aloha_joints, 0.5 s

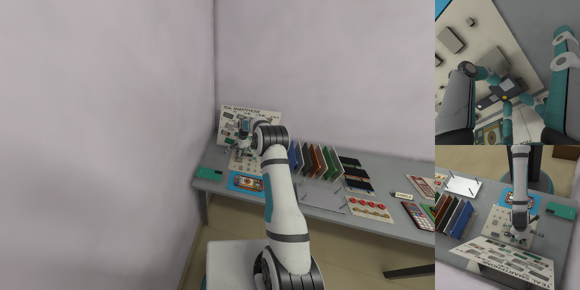R joints 0 56 67 0 57 16, 738 -3 22, 1 0 -100, 96 -28 1, 45, tips 0 -31 133, 106 -34 135, 18 24 132, -17 25 133, -106 -34 135. Torso joints 633. Base. Camera 27 184 780, 73 -2 -69, -3 -100 0
[0.005, 0.970, 1.176, -0.001, 0.986, 0.283, 0.28, 0.000, -0.031, 0.133, 0.106, -0.034, 0.135, 0.018, 0.024, 0.132, -0.017, 0.025, 0.133, -0.106, -0.034, 0.135, 0.633, 0.000, 0.000, 0.000]

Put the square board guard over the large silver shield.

[0.064, 0.676, 1.718, 0.000, 0.740, 0.224, 0.28, 0.000, -0.030, 0.132, 0.105, -0.034, 0.135, 0.018, 0.024, 0.132, -0.018, 0.024, 0.133, -0.106, -0.034, 0.135, 0.632, 0.000, 0.000, -0.001]
